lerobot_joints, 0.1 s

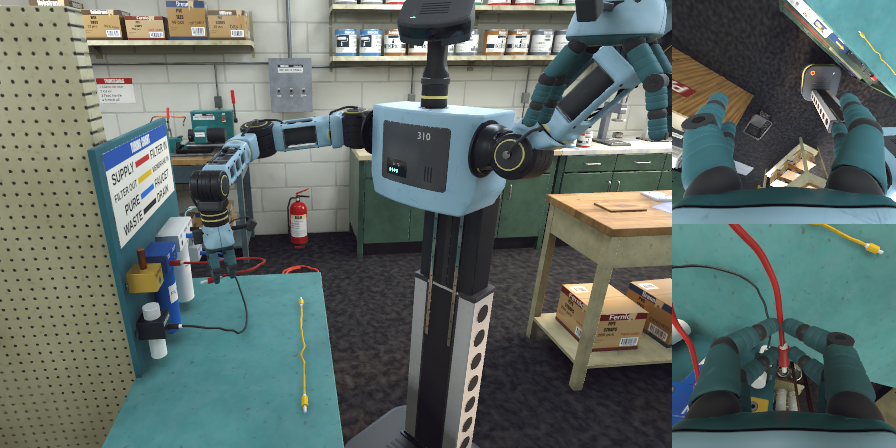R joints 83 45 -94 88 87 -82 -31, 515 -222 250, -4 1 -100, 28 96 0, 1, tips 19 -12 129, 19 6 127, -19 11 129, -19 -12 129. L joints 8 140 4 79 -42 109 -94, 349 450 659, 0 0 -100, 0 -100 0, 112, tips 19 66 131, 19 -66 131, -19 -66 131, -19 66 131. Torso joints 858. Base. Camera 896 636 724, -61 -71 -36, -76 65 0
{"right_j1.pos": 83.5, "right_j2.pos": 44.8, "right_j3.pos": -94.1, "right_j4.pos": 87.6, "right_j5.pos": 87.4, "right_j6.pos": -82.3, "right_j7.pos": -30.7, "right_grip.pos": 1, "right_thumb_x.pos": 18.7, "right_thumb_y.pos": -11.8, "right_thumb_z.pos": 128.7, "right_index_x.pos": 18.6, "right_index_y.pos": 5.8, "right_index_z.pos": 127.4, "right_middle_x.pos": -18.6, "right_middle_y.pos": 10.9, "right_middle_z.pos": 129.1, "right_ring_x.pos": -18.6, "right_ring_y.pos": -11.9, "right_ring_z.pos": 129.4, "left_j1.pos": 8.1, "left_j2.pos": 139.9, "left_j3.pos": 4.4, "left_j4.pos": 78.7, "left_j5.pos": -41.5, "left_j6.pos": 109.4, "left_j7.pos": -94.1, "left_grip.pos": 100, "left_thumb_x.pos": 18.6, "left_thumb_y.pos": 66.1, "left_thumb_z.pos": 131.1, "left_index_x.pos": 18.6, "left_index_y.pos": -66.1, "left_index_z.pos": 131.0, "left_middle_x.pos": -18.6, "left_middle_y.pos": -66.1, "left_middle_z.pos": 131.0, "left_ring_x.pos": -18.6, "left_ring_y.pos": 66.1, "left_ring_z.pos": 131.0, "t1.pos": 858.0, "forward.pos": 0.0, "left.pos": 0.0, "turn_left.pos": 0.0}

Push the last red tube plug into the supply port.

{"right_j1.pos": 84.0, "right_j2.pos": 44.4, "right_j3.pos": -92.8, "right_j4.pos": 79.9, "right_j5.pos": 86.8, "right_j6.pos": -82.5, "right_j7.pos": -22.0, "right_grip.pos": 0, "right_thumb_x.pos": 18.9, "right_thumb_y.pos": 13.1, "right_thumb_z.pos": 113.7, "right_index_x.pos": 18.6, "right_index_y.pos": -27.5, "right_index_z.pos": 100.9, "right_middle_x.pos": -18.6, "right_middle_y.pos": -27.2, "right_middle_z.pos": 100.3, "right_ring_x.pos": -18.6, "right_ring_y.pos": 26.9, "right_ring_z.pos": 100.4, "left_j1.pos": 7.9, "left_j2.pos": 139.9, "left_j3.pos": 4.5, "left_j4.pos": 78.6, "left_j5.pos": -41.5, "left_j6.pos": 109.4, "left_j7.pos": -94.1, "left_grip.pos": 100, "left_thumb_x.pos": 18.6, "left_thumb_y.pos": 66.1, "left_thumb_z.pos": 131.1, "left_index_x.pos": 18.6, "left_index_y.pos": -66.1, "left_index_z.pos": 131.0, "left_middle_x.pos": -18.6, "left_middle_y.pos": -66.1, "left_middle_z.pos": 131.0, "left_ring_x.pos": -18.6, "left_ring_y.pos": 66.1, "left_ring_z.pos": 131.0, "t1.pos": 857.9, "forward.pos": 0.1, "left.pos": 0.0, "turn_left.pos": 0.0}
